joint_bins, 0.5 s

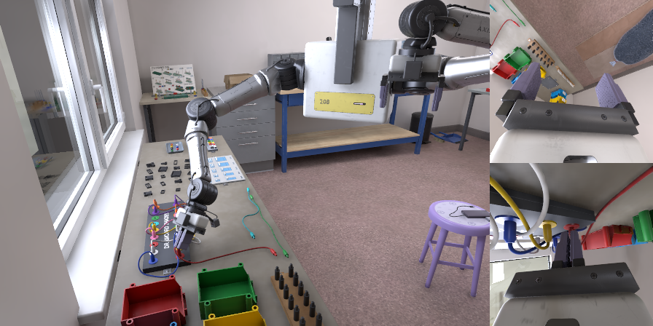R joints 67 42 -106 77 30 -38 81, 644 -329 52, 63 -8 -78, 12 99 -1, 3. L joints 107 51 -83 117 109 -103 69, 430 220 483, 0 0 -100, 0 100 0, 94. Torso joints 356. Base. Camera 1225 250 634, -80 -47 -37, -49 87 -4

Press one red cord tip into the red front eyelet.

124 128 129 127 123 129 131 0 128 128 128 128 128 128 128 255 128 128 128 128
